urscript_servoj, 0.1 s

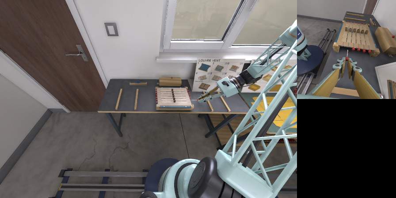R joints 40 48 109 37 60 -159, 598 -239 48, -1 69 -73, 100 0 -1, 11. Torso joints 13. Base. Head 0 50. Camera 57 210 707, 64 0 -77, 0 -100 0
servoj([0.6911, 0.8427, 1.8988, 0.6512, 1.0499, -2.7823])
rq_move(240)
set_torso([0.013])
set_base([0.000, 0.000, 0.0000])
set_head([0.0002, 0.8771])

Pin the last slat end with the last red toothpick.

servoj([0.6855, 0.8402, 1.9071, 0.6608, 1.0431, -2.7830])
rq_move(255)
set_base([0.000, 0.000, -0.0004])
